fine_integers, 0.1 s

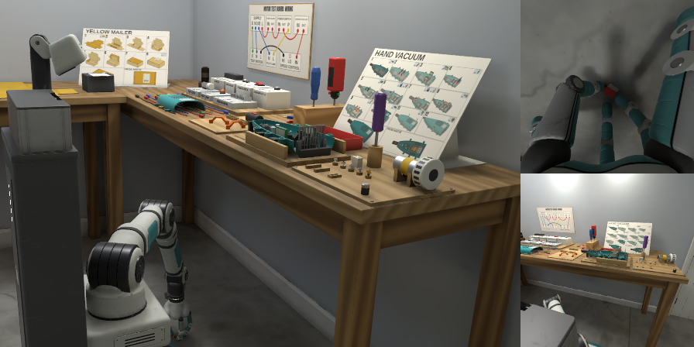R 395 506 17, 0 0 -100, 60 -80 0, 28, tips 0 -22 146, 113 -36 129, 13 18 147, -13 18 147, -113 -36 129. Base. Camera -221 -1229 1179, 46 84 -27, 88 -47 4
39525,50650,1682,-29789,-9902,53,2774,0,-2187,14619,11269,-3635,12920,1311,1758,14657,-1297,1754,14671,-11277,-3620,12910,0,0,0

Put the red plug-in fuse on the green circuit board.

39544,50716,1445,-29781,-9900,38,2779,0,-2164,14617,11191,-3629,12894,1293,1749,14662,-1297,1768,14668,-11238,-3599,12931,-3,1,0
